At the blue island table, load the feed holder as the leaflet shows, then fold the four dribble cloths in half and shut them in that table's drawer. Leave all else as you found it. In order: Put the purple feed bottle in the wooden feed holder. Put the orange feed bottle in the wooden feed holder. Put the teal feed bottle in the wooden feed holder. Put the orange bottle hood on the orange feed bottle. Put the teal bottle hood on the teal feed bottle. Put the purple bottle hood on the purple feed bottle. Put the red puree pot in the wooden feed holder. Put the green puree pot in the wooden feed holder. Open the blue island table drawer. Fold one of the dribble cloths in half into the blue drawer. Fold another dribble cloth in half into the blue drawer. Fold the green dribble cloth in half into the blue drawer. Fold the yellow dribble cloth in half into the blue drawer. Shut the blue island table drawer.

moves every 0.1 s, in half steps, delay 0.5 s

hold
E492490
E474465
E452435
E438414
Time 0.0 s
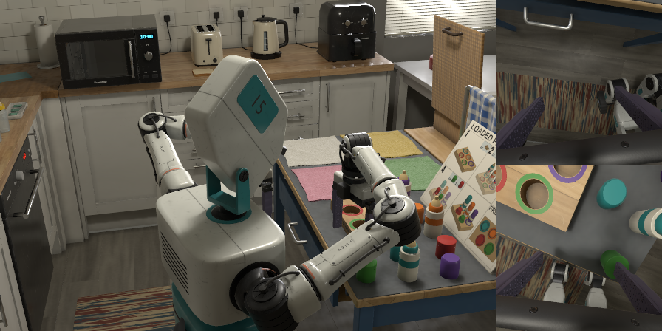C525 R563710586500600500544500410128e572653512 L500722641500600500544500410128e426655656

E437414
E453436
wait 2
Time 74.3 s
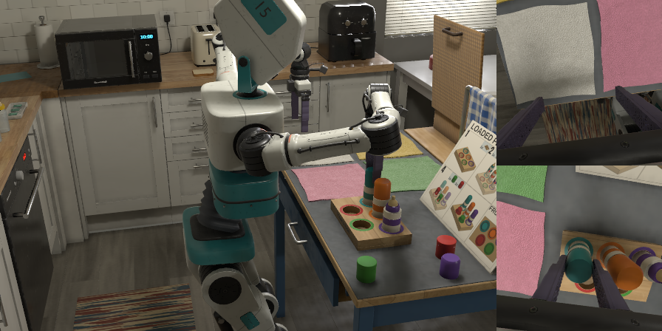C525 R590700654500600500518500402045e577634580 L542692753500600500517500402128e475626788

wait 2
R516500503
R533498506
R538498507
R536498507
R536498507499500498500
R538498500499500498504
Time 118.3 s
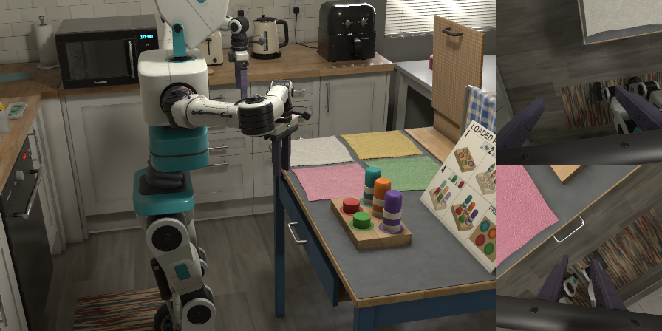C525 R520700669499600500442500418039e502627597 L488679807500600500516500401128e422612843

R502548498505530492500e498516498
R502548498505530492500e500516500
R502548498505532490500e500520498
R502548496505532490500
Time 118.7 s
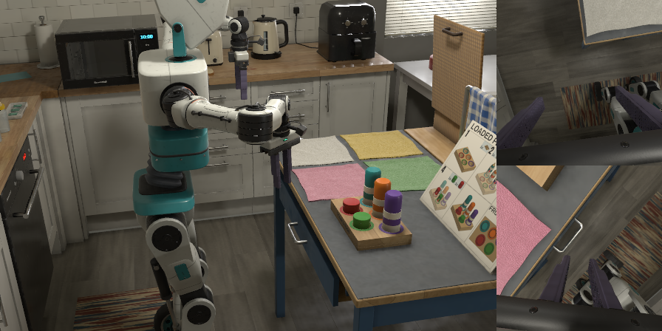C525 R521712669505600502422506437033e501631595 L488679807500600500516500401128e422612843

R502550496505530490500
R504560498505522482500
R508568499508514471500
R508570499510510467500
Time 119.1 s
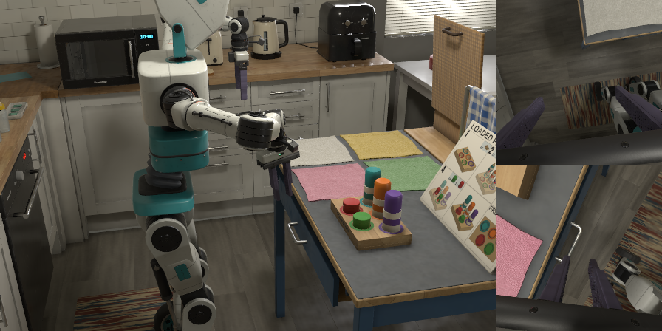C525 R522721668511599503412511455033e500636595 L488679807500600500516500401128e422612843

R508564501510508469500
R504538500505506480500
hold
hold
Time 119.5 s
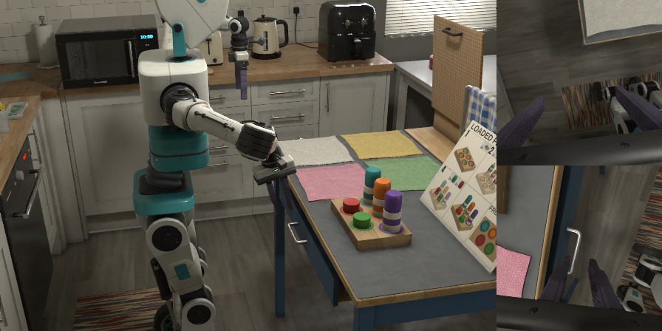C525 R523735668524597504406524477033e501642595 L488679807500600500516500401128e422612843

R500500500
R502502500
R508514501
R512528503
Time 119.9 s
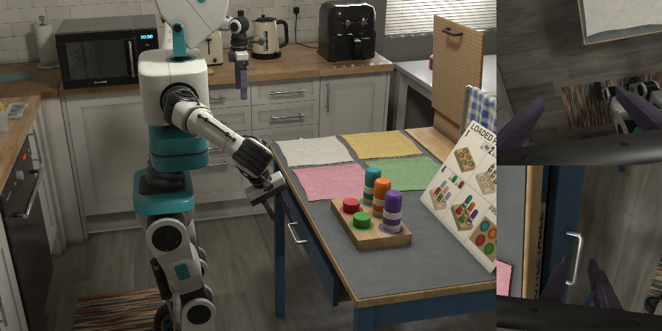C525 R524746667542591507411542484033e499653595 L488679807500600500516500401128e422612843

R514534503e509510509
R516532503502498500500e509506511
R516532503
R514532501
R514532501
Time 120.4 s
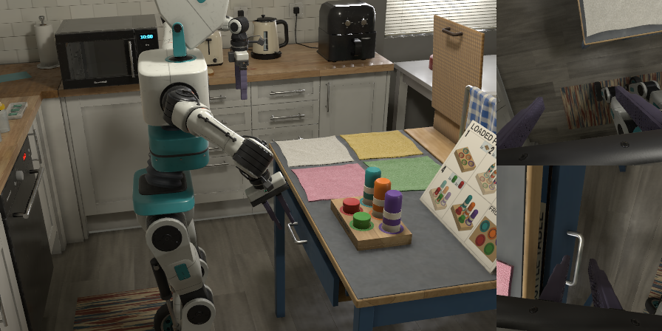C525 R525747668542591507411542484033e499654595 L488679807500600500516500401128e422612843

R514530503
R508518503
hold
R500500500
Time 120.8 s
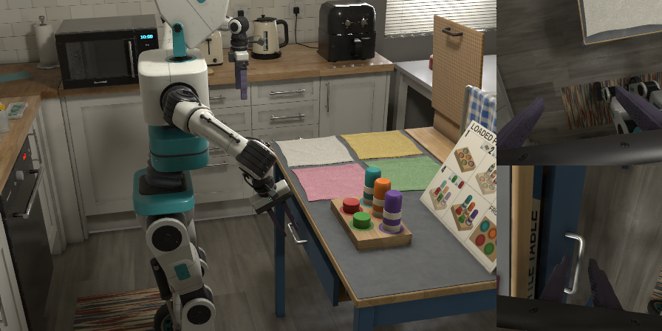C525 R528755668542591508411542483033e501656598 L488679807500600500516500401128e422612843

R500500500500500500494
hold
hold
R500500498500500500494
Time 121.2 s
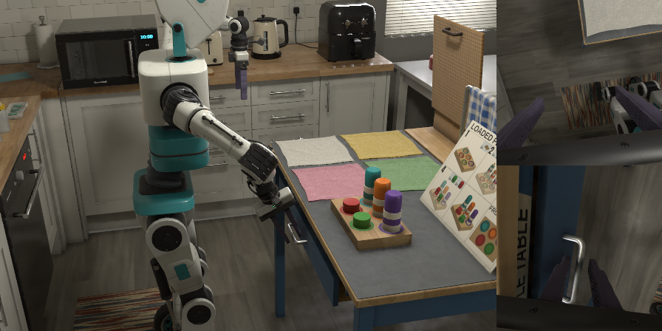C525 R531761669541591508411542483033e502659600 L488679807500600500516500401128e422612843

hold
R500500500500500500494
hold
R500500500500500500495
hold
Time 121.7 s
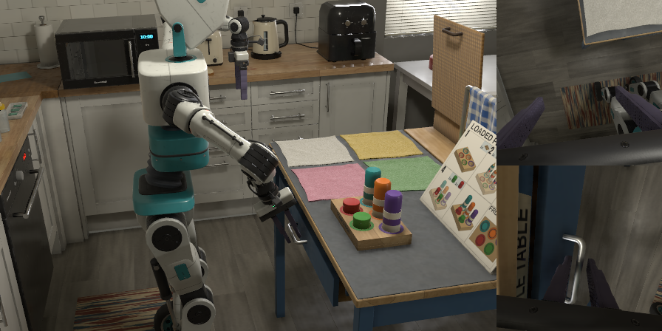C525 R531761669542591508411542483027e502659600 L488679807500600500516500401128e422612843

R498502500500500500497
hold
R498502500500500500496
hold
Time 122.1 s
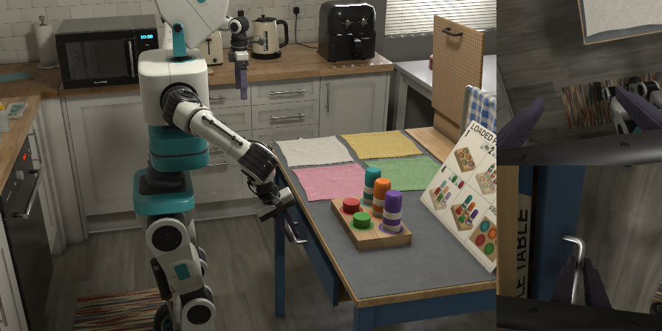C525 R531761669542591508411542483015e502659600 L488679807500600500516500401128e422612843

hold
R494502500
R488502499500502502500
R484502497
R484502497
R484502497
R486502499
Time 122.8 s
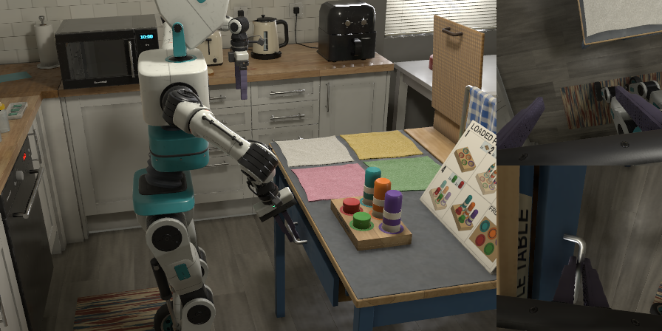C525 R531761669542590508411543483012e502659600 L488679807500600500516500401128e422612843

R490502499
hold
hold
hold
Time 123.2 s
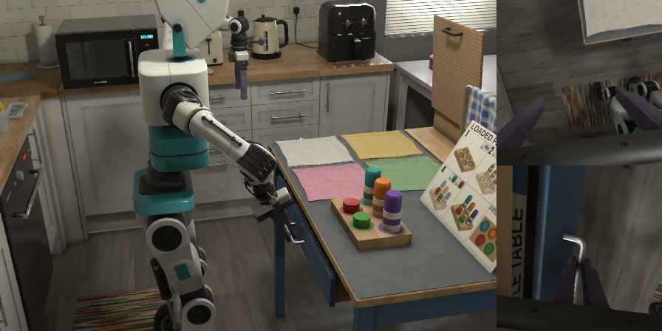C525 R528761668542591508411543483012e501660599 L488679807500600500516500401128e422612843

R480502497498502504500
R462502493497502508500
R454502493499502510500e498498500
R454502493499502510500
R456502493499502510500
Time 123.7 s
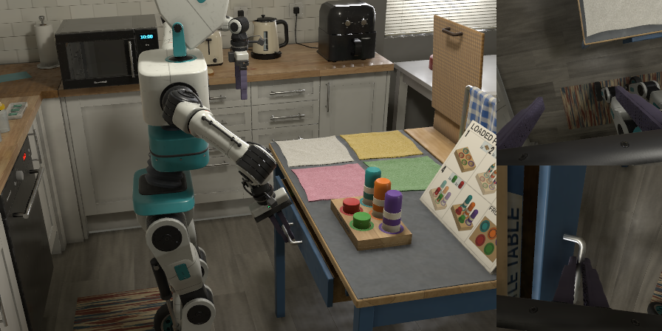C525 R527761668542591508411542483012e501660599 L488679807500600500516500401128e422612843

R454504493499502510500
R446504492499502514500
R437504489499502520500
R435504489499502520500
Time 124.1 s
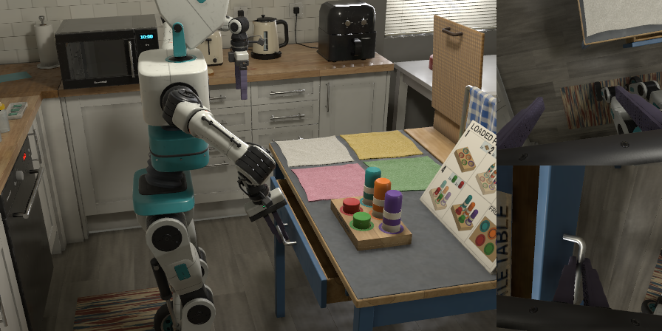C525 R522761667539592506410540483012e500660598 L488679807500600500516500401128e422612843

R435504489499502520500e496496496
R435504489499502520500e492500493
R435504489499502520500e481508487
R435504489498502522500e481510489
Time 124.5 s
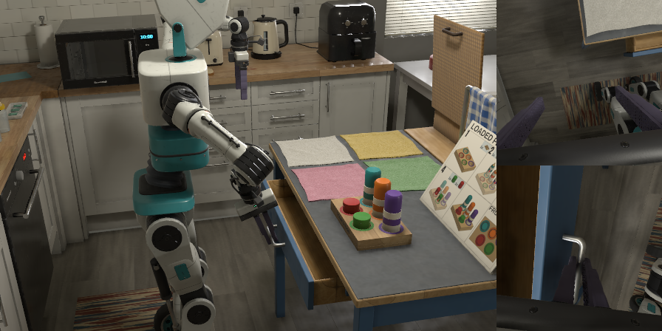C525 R511761665532595505407532483012e499660597 L488679807500600500516500401128e422612843

R435502489498502522500e488504493
R437502489499502520500
R439502490499502518500
R460502493499502512500
